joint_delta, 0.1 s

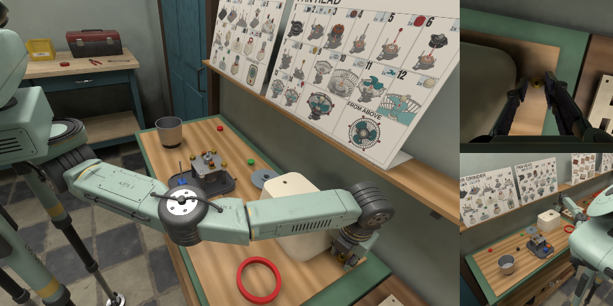R joints 59 90 -82 39 -90 85 -31, 813 -442 35, 20 4 -98, 18 -98 0, 32. Torso joints 618. Base. Camera 365 -591 615, 40 71 -58, 88 -47 3

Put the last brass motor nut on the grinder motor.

R500500500500500500500480 B500500500
